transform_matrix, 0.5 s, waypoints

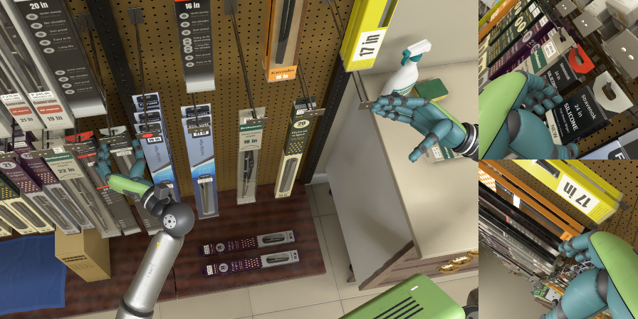R 419 -119 1486, -23 96 17, 97 21 10, 96, tips 15 -12 123, 21 106 124, 4 106 125, -13 107 122, -28 104 102. L 616 410 1252, 100 -2 -3, -2 -100 0, 55, tips 15 -12 124, 21 -82 125, 4 -82 125, -12 -83 122, -27 -85 109. Camera 54 269 2260, 42 -11 -90, -21 -98 2
right matrix: -0.059 0.972 -0.227 0.419 -0.192 0.212 0.958 -0.119 0.980 0.101 0.174 1.486; gripper: 0.096; thumb: 0.015 -0.012 0.123; index: 0.021 0.106 0.124; middle: 0.004 0.106 0.125; ring: -0.013 0.107 0.122; little: -0.028 0.104 0.102
left matrix: 0.029 -0.016 0.999 0.616 -0.001 -1.000 -0.016 0.410 1.000 0.000 -0.029 1.252; gripper: 0.055; thumb: 0.015 -0.012 0.124; index: 0.021 -0.082 0.125; middle: 0.004 -0.082 0.125; ring: -0.012 -0.083 0.122; little: -0.027 -0.085 0.109

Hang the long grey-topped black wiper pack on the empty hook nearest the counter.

left matrix: 0.029 -0.016 0.999 0.615 -0.001 -1.000 -0.016 0.410 1.000 0.000 -0.029 1.252; gripper: 0.036; thumb: 0.015 -0.018 0.124; index: 0.021 -0.078 0.125; middle: 0.004 -0.079 0.125; ring: -0.012 -0.074 0.122; little: -0.027 -0.077 0.109
